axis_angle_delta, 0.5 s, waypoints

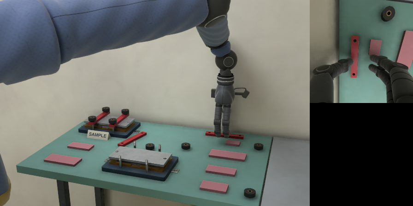R 995 -53 840, 0 0 -100, -86 -51 0, 44, tips 0 -34 177, 15 32 178, -15 32 178. Base. Camera -56 -875 1376, 62 72 -31, 75 -66 -2

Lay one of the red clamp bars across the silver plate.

position: -0.1 -0.2 -1.0; rotation: 0.29 -0.23 0.93 0.2; gripper: 4.3; thumb: 0.0 0.0 0.0; index: 0.0 0.1 0.0; middle: 0.0 0.0 0.0
base: 0.0 0.0 0.0
